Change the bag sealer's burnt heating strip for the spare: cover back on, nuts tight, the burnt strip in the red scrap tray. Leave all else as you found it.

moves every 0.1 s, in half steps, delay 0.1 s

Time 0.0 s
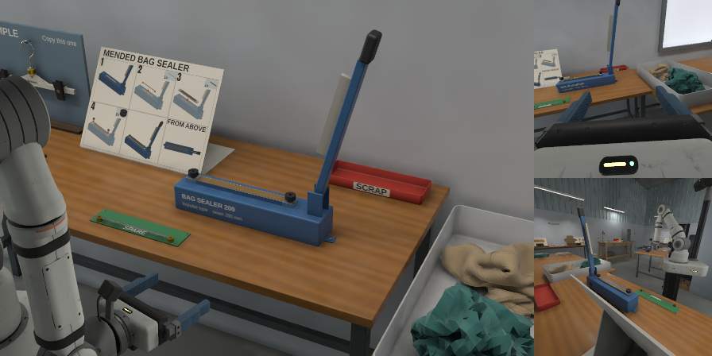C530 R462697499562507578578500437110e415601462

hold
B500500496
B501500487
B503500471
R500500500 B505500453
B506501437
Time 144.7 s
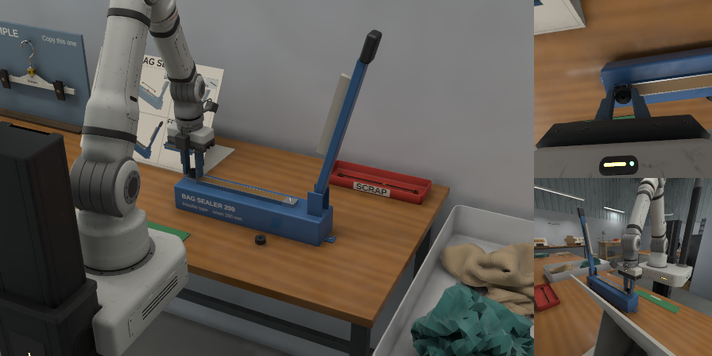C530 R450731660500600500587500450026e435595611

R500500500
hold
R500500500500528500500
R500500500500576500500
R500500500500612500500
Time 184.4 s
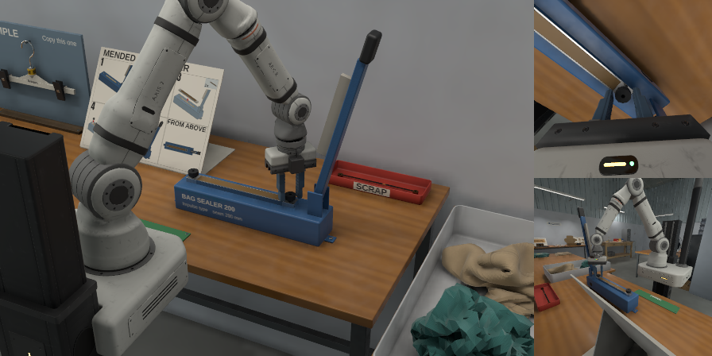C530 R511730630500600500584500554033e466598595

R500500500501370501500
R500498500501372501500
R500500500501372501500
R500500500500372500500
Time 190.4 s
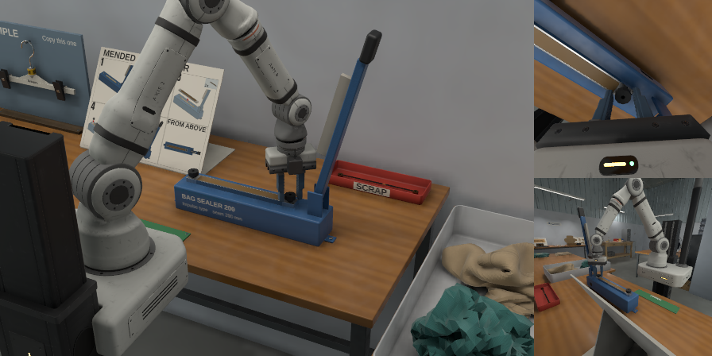C530 R511731630500600500589500545033e466598596

R500498500501372501500
R500500500501372501500
R500500500501372501500
R500500500501372501500
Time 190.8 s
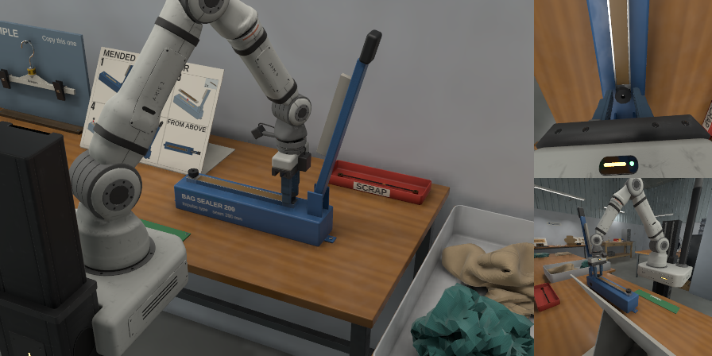C530 R511730630500600500521500598033e466598596

R500500500501372501500
R500500500501370501500
R500500500501370501500
R500500500501372501500
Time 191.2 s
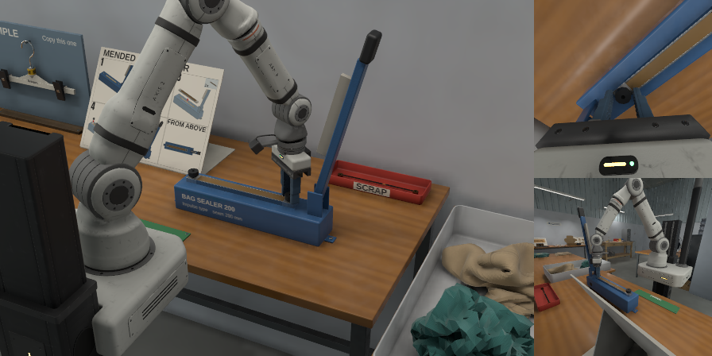C530 R511730630500600500446500584033e466598596

R500500500501372501500
R500498500500372500500
R500498500501372499500
R499500499501372501500
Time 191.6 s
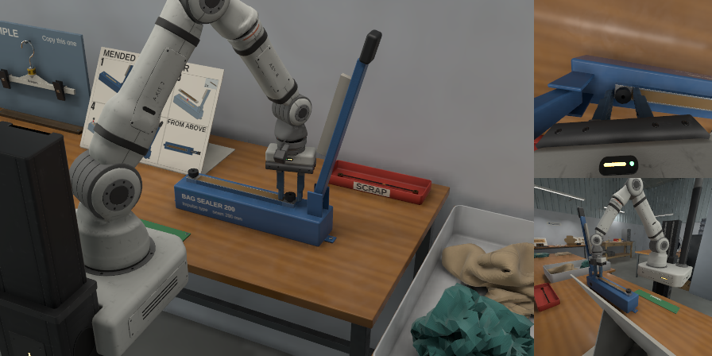C530 R511730630500600500400500500033e466598596

R500500497501378501500
R500500500501420501500
R500500500500466500500
R500500500
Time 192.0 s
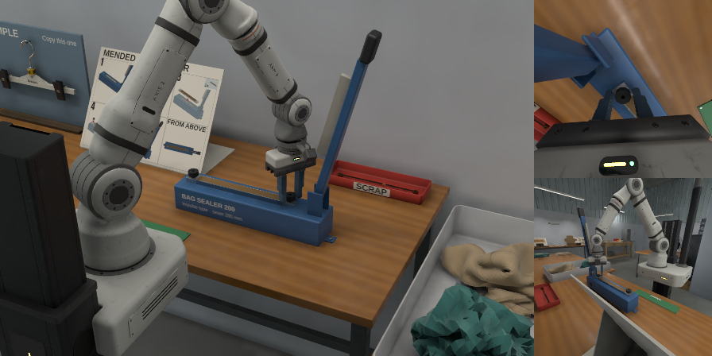C530 R511730630500600500417500445033e466598595

hold
hold
R500498500500502500484
hold
R500500500
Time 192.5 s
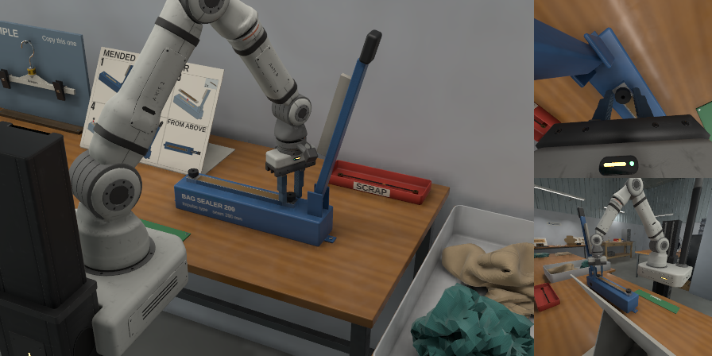C530 R511730630500600500416500445033e466598596

hold
hold
hold
R500500500500526500500
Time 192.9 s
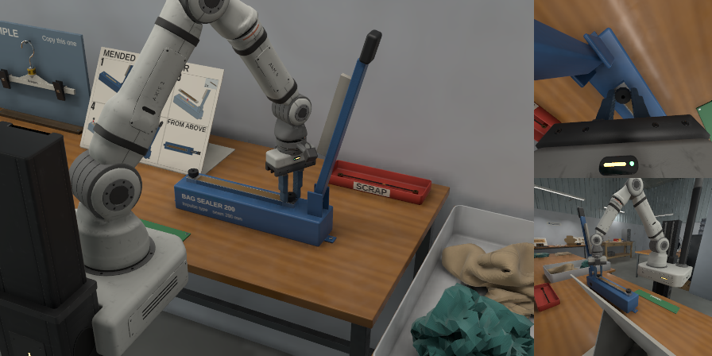C530 R511730630500600500416500445026e466598596

R500500500500574500500
R500500500500612497500
R500500500499626499500
R500500500499628499500
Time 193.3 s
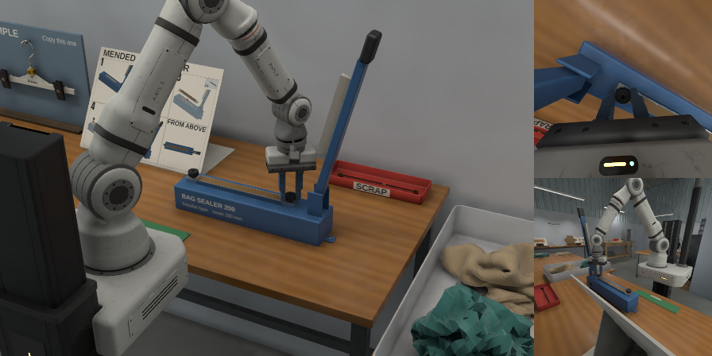C530 R511730630500600500400500507026e466598595

R500500500499628499500
R500500500499628499500
R500500500499630499500
R500500500499630499500
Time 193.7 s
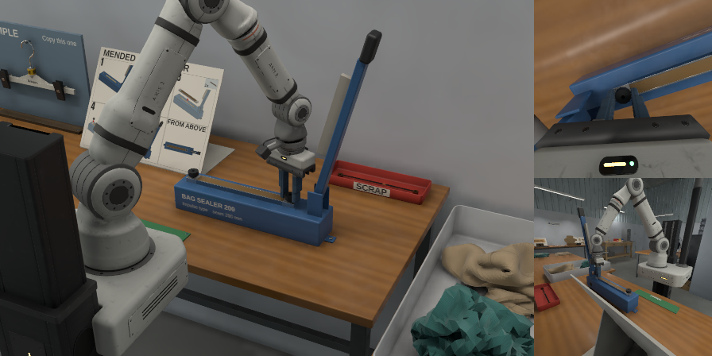C530 R511730630500600501443499582026e466598595

R500500500499628499500
R500500500499628499500
R500500500497628500500
R500500500497630500500
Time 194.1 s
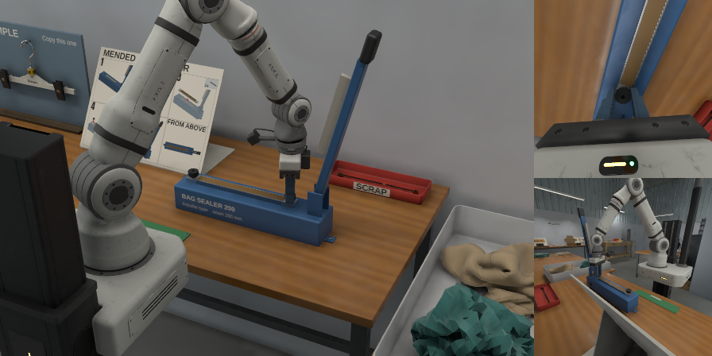C530 R511730630500600501528499596026e466598595

R500500500497630500500
R500500500497628500500
R500500500497628500500
R500500500497630500500
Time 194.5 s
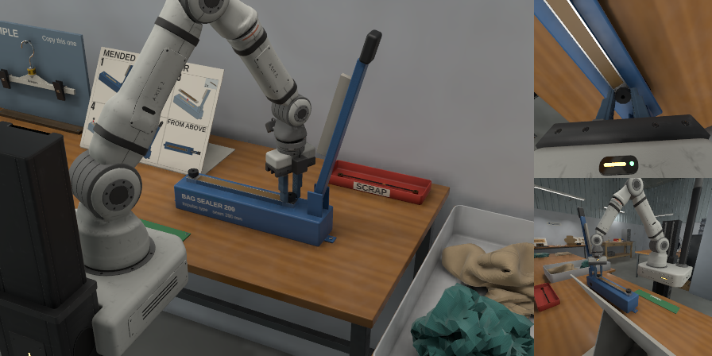C530 R511730630500600501592500538026e466598595

R500500500499630499500
R500500500499612499500
R500500500499580499500
R500500500500556500500
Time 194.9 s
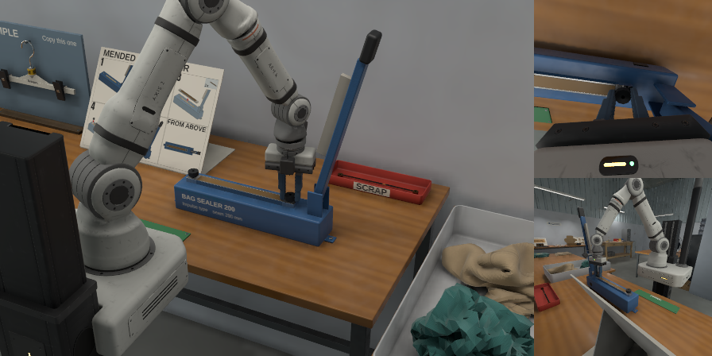C530 R511731630500600500594500465026e466598596

R500500500500484500500
hold
hold
R500500500500500500490
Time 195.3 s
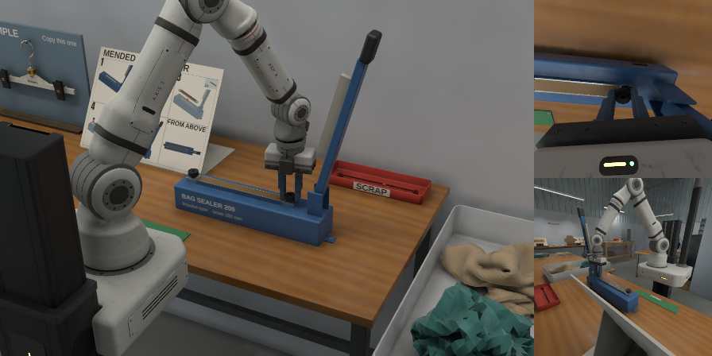C530 R511731630500600500596500472024e466598596

hold
R500500500500500500525
hold
hold
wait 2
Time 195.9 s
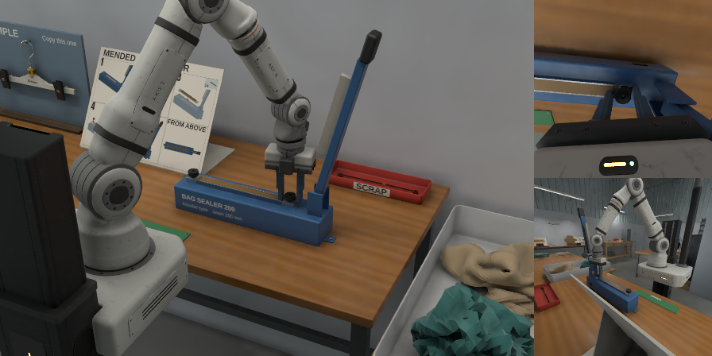C530 R511731630500600500596500472043e466598596

hold
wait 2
R497490500
R496470502500498500500
R490452502494490497500
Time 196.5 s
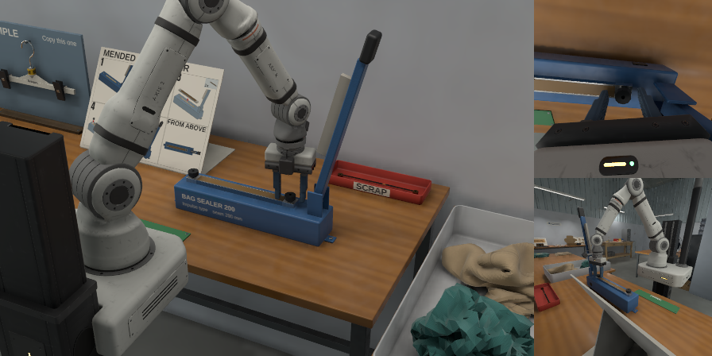C530 R511729630501600500596500472050e465597595

R484448496483474492500
R479452494470458488500
R480462492464450486500
R484468491463448484500
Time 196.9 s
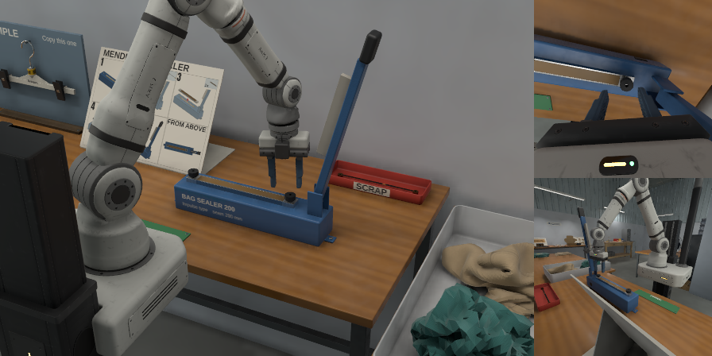C530 R507720629508599487599491493050e456593595

R484470491463448484500
R484470491463448484500
R484470493463448484500
R484470493463448484500
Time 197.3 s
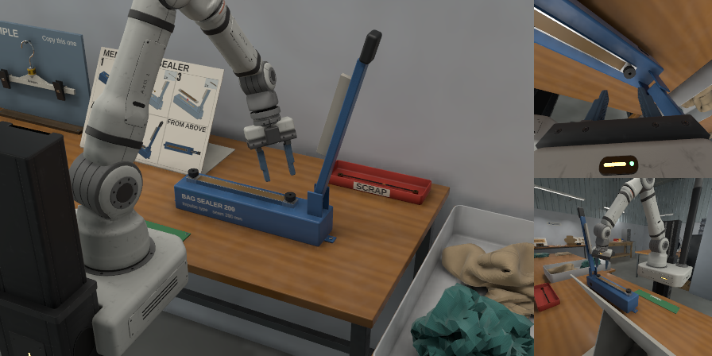C530 R504714628527591469593483532050e448591598

R484468496463448484500
R484468496463446484500
R486468498463446484500
R486468498463448484500
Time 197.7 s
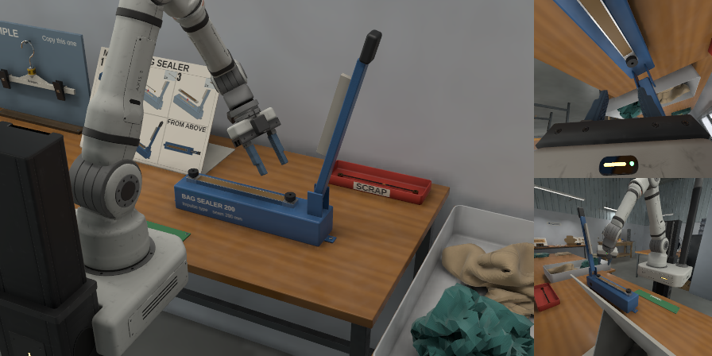C530 R501707627550577461572487568050e441590599

R484468499463450484500
R486472500468456487500
R492482500481474494500
hold
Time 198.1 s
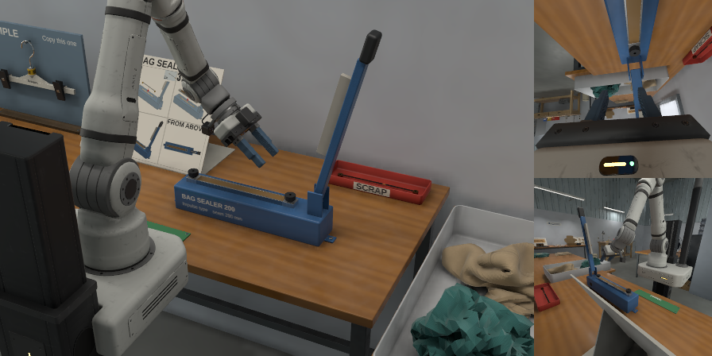C530 R498701627570562465546499589050e436589599

R500500500500500500500
R500502500
hold
hold
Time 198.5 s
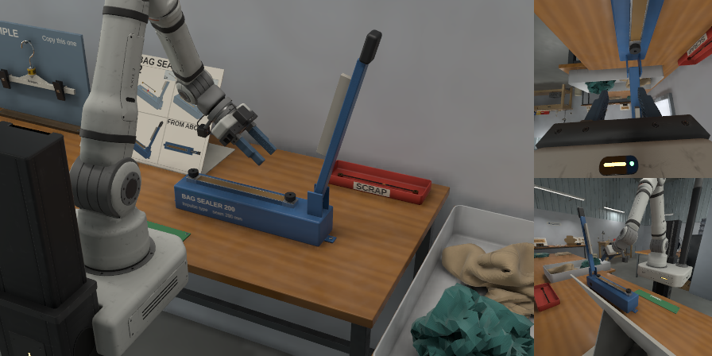C530 R497701627570562465544500590050e436589599

hold
hold
hold
hold
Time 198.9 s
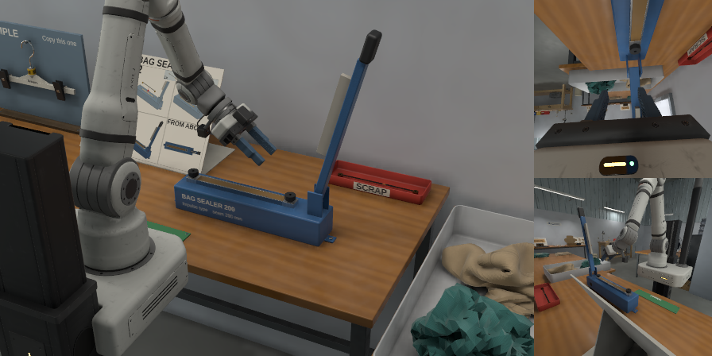C530 R498701627570562465545500590050e436589599

hold
hold
